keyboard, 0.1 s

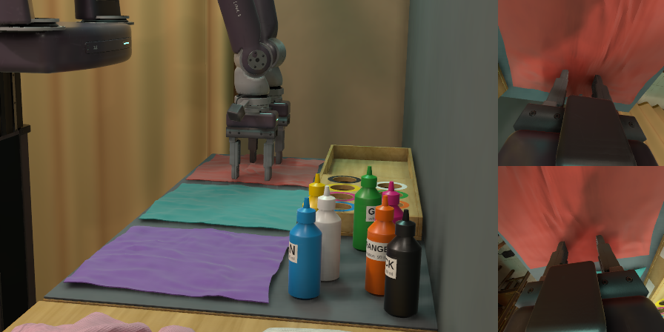R 9 324 1437, 0 100 0, 98 0 -18, 54. L 40 324 1593, 0 100 0, -98 0 18, 46. Base. Camera 337, 0 21 98, 100 -1 0

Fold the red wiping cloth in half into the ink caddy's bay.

R> x1 L> z9
